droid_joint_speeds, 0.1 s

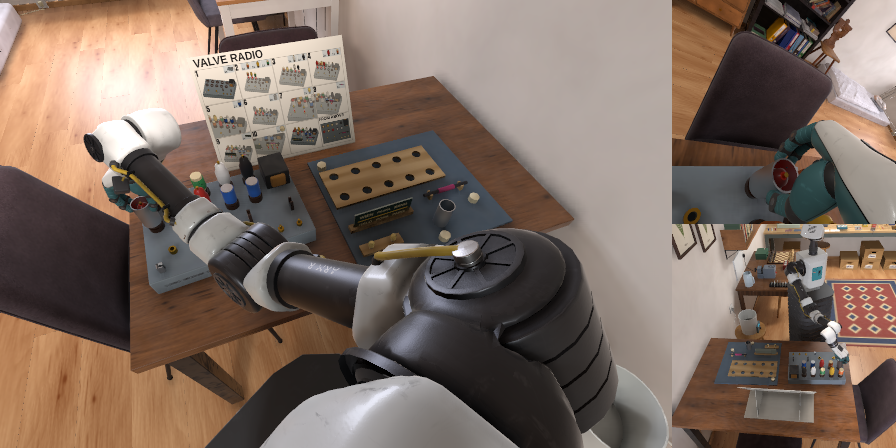R joints 48 -4 60 16 -75 -32, 665 -130 134, 0 0 -100, 82 57 0, 33, tips 15 22 124, 24 70 125, 6 70 125, -10 42 56, -22 41 51. Torso joints 356. Base. Head -49 53. Camera 57 -59 698, 37 -46 -81, -75 -66 2

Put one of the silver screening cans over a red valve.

[-0.04, 0.00, -0.08, 0.01, 0.11, -0.04, 0.81, 0.000, 0.000, 0.000, 0.000, 0.000, 0.000, 0.000, 0.000, 0.000, 0.000, 0.000, 0.000, 0.000, 0.000, 0.000, 0.000, 0.000, 0.000, 0.00, 0.00, 0.00]
